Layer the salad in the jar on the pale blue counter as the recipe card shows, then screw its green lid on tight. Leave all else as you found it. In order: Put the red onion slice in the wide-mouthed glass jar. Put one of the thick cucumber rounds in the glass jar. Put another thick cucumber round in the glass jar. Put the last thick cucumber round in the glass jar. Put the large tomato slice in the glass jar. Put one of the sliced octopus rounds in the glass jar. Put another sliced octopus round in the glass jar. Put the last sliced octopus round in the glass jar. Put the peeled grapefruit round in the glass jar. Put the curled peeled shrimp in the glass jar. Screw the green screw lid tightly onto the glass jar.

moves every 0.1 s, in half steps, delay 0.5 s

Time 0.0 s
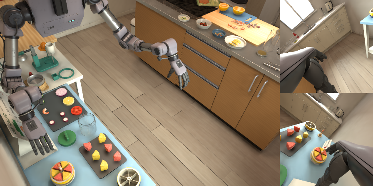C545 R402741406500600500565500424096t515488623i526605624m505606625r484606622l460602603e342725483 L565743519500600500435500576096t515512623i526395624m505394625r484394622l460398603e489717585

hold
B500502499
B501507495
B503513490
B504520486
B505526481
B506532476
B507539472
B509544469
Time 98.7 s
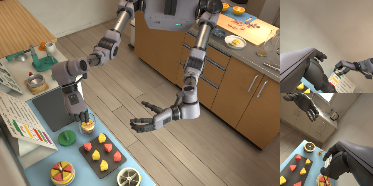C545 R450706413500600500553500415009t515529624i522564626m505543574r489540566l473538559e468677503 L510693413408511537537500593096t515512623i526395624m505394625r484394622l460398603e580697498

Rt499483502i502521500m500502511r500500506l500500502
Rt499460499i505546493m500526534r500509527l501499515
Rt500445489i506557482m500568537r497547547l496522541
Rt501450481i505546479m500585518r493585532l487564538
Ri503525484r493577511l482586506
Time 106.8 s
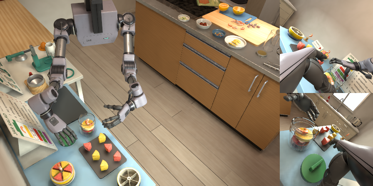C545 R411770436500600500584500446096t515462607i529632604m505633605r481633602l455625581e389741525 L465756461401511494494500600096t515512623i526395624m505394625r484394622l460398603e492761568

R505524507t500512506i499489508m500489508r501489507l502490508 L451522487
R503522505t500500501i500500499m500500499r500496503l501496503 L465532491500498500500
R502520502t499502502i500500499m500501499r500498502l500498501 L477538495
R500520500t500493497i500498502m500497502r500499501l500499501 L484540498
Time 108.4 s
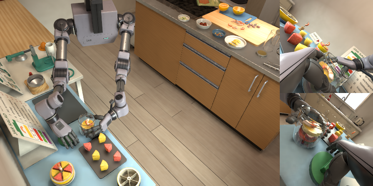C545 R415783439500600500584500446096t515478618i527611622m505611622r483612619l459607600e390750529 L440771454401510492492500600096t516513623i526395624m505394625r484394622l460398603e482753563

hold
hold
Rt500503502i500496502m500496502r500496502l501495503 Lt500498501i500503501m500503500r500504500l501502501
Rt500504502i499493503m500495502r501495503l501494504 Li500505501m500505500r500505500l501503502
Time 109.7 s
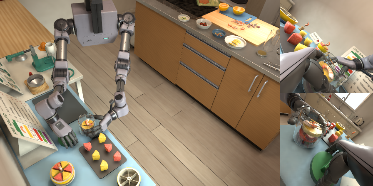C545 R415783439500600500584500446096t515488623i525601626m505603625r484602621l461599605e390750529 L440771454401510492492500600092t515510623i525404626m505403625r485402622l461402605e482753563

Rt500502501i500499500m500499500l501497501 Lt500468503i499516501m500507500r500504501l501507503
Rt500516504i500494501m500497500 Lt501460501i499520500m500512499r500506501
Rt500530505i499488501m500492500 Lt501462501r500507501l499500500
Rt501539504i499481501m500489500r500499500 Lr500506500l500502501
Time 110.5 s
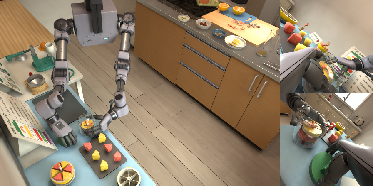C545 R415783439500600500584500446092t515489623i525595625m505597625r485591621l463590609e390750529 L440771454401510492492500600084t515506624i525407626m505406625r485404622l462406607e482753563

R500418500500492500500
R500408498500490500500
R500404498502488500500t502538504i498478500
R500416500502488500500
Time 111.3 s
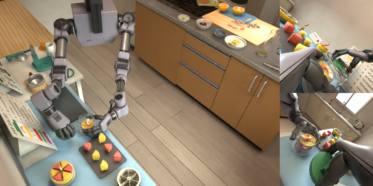C545 R415764439500600499587500451091t514489623i525594625m505596625r485590621l464584611e391742526 L440771454401511492492500600084t515506624i525407625m505406625r485404622l462406607e482753563

hold
hold
R520502513500490500500t503538504m500486500
R543502526500482500500
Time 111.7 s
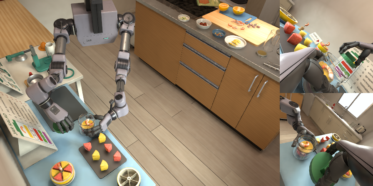C545 R415751440500600500590500457091t514489623i525593625m505595625r485590621l464584611e391731522 L440771454401511492492500600084t515506624i525407625m505406625r485404622l462406607e482753563

R567502540500474500500
R580500548500468500500
R586502552500464500500
R582504550502466500500
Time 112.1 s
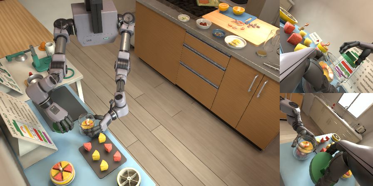C545 R417751441500600500591500459091t514488623i525593625m505595625r485590621l464584610e392731522 L440771454401511492492500600084t515506624i525407625m505406625r485404622l462406607e482753563

R560514537502476500500
R533524521500486500500
R513520508
Lt501463501i499518501r500505500l499502501
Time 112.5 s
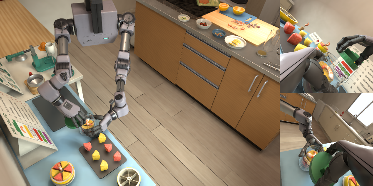C545 R433752450500600499598500481091t515488623i525593625m505595625r485590621l464584610e401735525 L440771454401511492492500600084t515506624i525407625m505406625r485404622l462406607e482753563

R500500500 Li499518501l499502501
Li499518501l499502501
Li499519501r500506501l499502501
Li499519500l499502501
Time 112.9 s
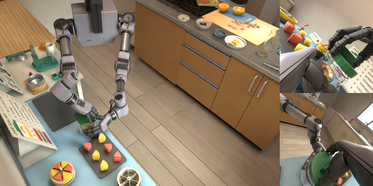C545 R442755456500600500600500494091t515488623i525593625m505595625r485590621l464585610e406738527 L440771454401511492492500600084t515506624i525407625m505406625r485404622l462406607e482753563

R498504500 Li499519500l499502501
R498510500 Li499519500l499502501
R500516500 Lt501464501i499518501r500505500l499502501
R500520500500498500500 Li499518501l499502501
R500522500 Li499518501l499502501
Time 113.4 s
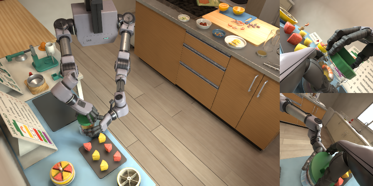C545 R442755456500600500600500494091t515488623i525593625m505595625r485590621l464585610e406738527 L440771454401510492492500600084t515506624i525407626m505406625r485404622l462406607e482753563

R500514500 Li499519500r500506501l499502501
Li499519500l499502501
Li499519500l499502501
Li499518501r500505500l499502501
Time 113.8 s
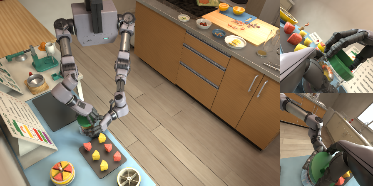C545 R442759456500600500600500494091t516488623i525593625m505595625r485589621l464585610e406739528 L440771454401511492492500600084t515506624i525407626m505406625r485404622l462406607e482753563

R502508502502504498500 Li499518501l499502501
R502508500500522498500 Li499518501l499502501
R502508498500542498500 Li499519500r500506501l499502501
R502510498500556498500t501538504i499479500m500487499 Li499519500l499502501
R503510496500566500500 Li499519500l499502501
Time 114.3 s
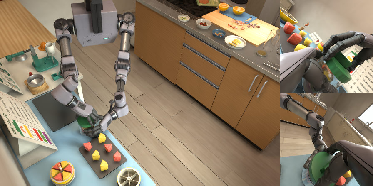C545 R442759456500600499600500495091t516488623i525593625m505595625r485589621l464585610e406740528 L440771454401511492492500600084t515506624i525407626m505406625r485404622l462406607e482753563

R502510498500568498500 Li499519501r500505500l499502501
R500510498500570498500 Li499519501l499502501
R501510496500570500500 Li499519501l499502501
R501510496500570500500 Li499519500r500506501l499502501
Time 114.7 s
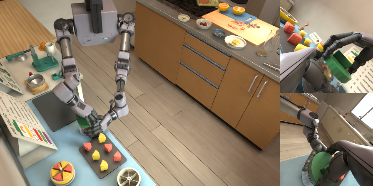C545 R442760455500600500596500473091t516488623i525593625m505595625r485589621l464585610e406744530 L440771454401510492492500600084t515506624i525407626m505406625r485404622l462406607e482753563

R498510498500570498500 Li499519500r500506501l499502501
R498510498500568500500 Li499519500r500506501l499502501
R498510498500568500500 Li499519501l499502501
R498510500498570500500 Li499519501r500505500l498502501
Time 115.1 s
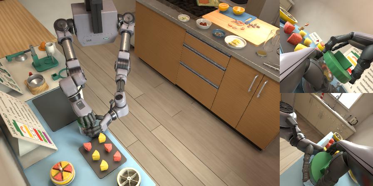C545 R442760454500600500566500425091t515487623i525593625m505594625r485589621l464585610e414754538 L440771454401510492492500600084t515505624i525407626m505406625r485404622l462406607e482753563

R496510499498570502500 Lt501465501i499519501l498502501
R498510500500570502500 Li499519500l498502501
R498510500500568500500 Li499519500r500506501l498502501
R496510499500570500500 Li499519500r500506501l498502501
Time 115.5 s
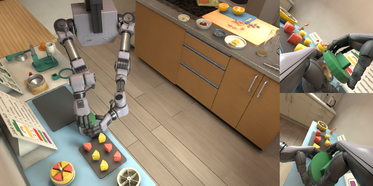C545 R442760454500600501526501403091t515487623i525593625m505595625r485589621l464585610e420755542 L440771454401510492492500600084t515505624i525407626m505406625r485404622l462406607e482753563

R496510501500570502500 Li499519500r500506501l498502501
R498510502500570502500 Li499519500r500506500l498502501
R498510502500568500500 Li499519500r500505500l498502501
R498510502500568500500t504537505i499479500r500494501 Li499519501r500505500l498502501
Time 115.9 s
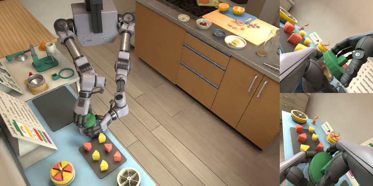C545 R441760453500600500474500404091t514488623i525593625m505595625r485589621l464585610e427752545 L440771454401510492492500600084t515506624i525407626m505406625r485404622l462406607e482753563

R498510502500560500500 Lt502465501i499519501r500506501l498502501
R497510504500548500500 Li499519501r500506501l498502501
R499510504500528500500t505537505i499480500r499495500 Li499519500r500506501l498502501
Li499519500r500506500l498502501
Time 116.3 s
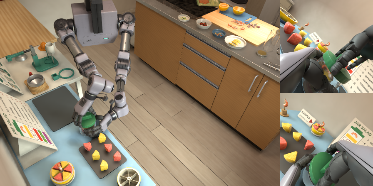C545 R441760453500600500429500430091t514488623i525593625m505595625r485589621l464585610e430743542 L440771454401510492492500600084t515506624i525407626m505406625r485404622l462406607e482753563

Li499519500r500505500l498502501
Li499519500r500505500l498502501
Rt503528505i499484500m500490500r500496500l499503499 Li500519500r500506501l498503501
Rt501509502i500495500m500497500r500499500l500501500 Li500519500r500506501l498502501
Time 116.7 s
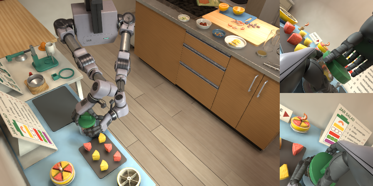C545 R440760453501600500407500463091t514487623i525593625m505595625r485589622l464585610e430727537 L440771454401510492492500600084t515506624i525407626m505406625r485404622l462406607e482753563

R502510502500502502500t500499500i500501500m500501500r500501500 Li500519501r500506501l498503501
Li500519501r500506501l498503501
Ri500501500m500501500r500501500l500501500 Li500519501r500506500l498502500
Rt501500500r500501500l500501500 Li500519500r500505500l498501500
Rt500498499i500502500m500503500r500503500l499503499 Li500519500r500505500l498501500
Rt501495496i501508500m500509500r499509500l498508497 Li500519500r500506501l499505502
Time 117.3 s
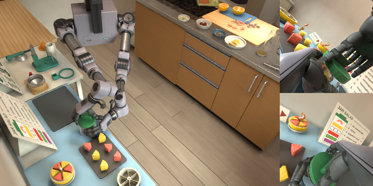C545 R440760453501600500406501465092t514487623i525593625m505595625r485590622l464585610e430725536 L440771454401511492492500600084t515505624i525407625m505406625r485404622l462406607e482753563

Rt501492494i502515497m500515498r499511500l497513494 Lt502466501i500519500r500507501l499505502
Rt501495497i501512497m500511498r499513498l497513494 Li500519500r500506501l499505502
Rt500499500i501506498m500505499r499511498l497512494 Li500519500r500506500l498504502
Rt500501501 Li500519500r500505500l497500500
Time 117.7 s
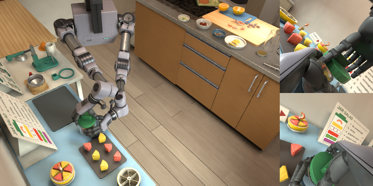C545 R440761453500600500406500466096t514484622i525595625m505597625r485592622l464586610e430725536 L440771454401510492492500600084t515505624i525407626m505406625r485404622l462406607e482753563

Rt500503502 Li500519500r500505500l498502500
Rt500503502l500501499 Li500518500r500506501l498503501
R500500500500496500500t500503502l500501499 Li500519501r500506501l497501500
R502500500500478500500t500503501 Li500519501r500506501l498504502
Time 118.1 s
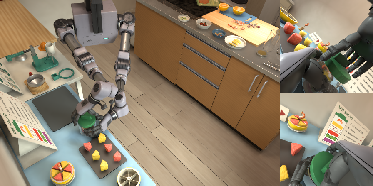C545 R440761454500600500406500466096t515479618i526609623m505610624r484603621l461598605e430725536 L440771454401510492492500600084t515506624i525407625m505406625r485404622l462407607e482753563

R504500501500458500500 Li500519501r500506501l498505502
R504500503500436500500 Li500519500r500505500l498505502
R502498502500418500500 Li500519500r500505500l497500500
R501500504500410500500 Li500519500r500505500l497502500
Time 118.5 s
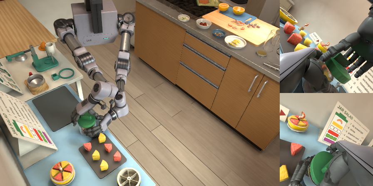C545 R440761454500600500406500466096t515481620i526610622m505611624r483610620l460605601e430725536 L440771454401511492492500600084t515506624i525407625m505406625r485404622l462407607e482753563

R502500502500410500500 Lt501466501i500519500r500506501l497502500
R502498502500410502500 Li500519500r500506501l497501500
R502498502500408502500 Li500519500r500506501l498504502
R502498502500406500500 Li500519500r500505500l498505502
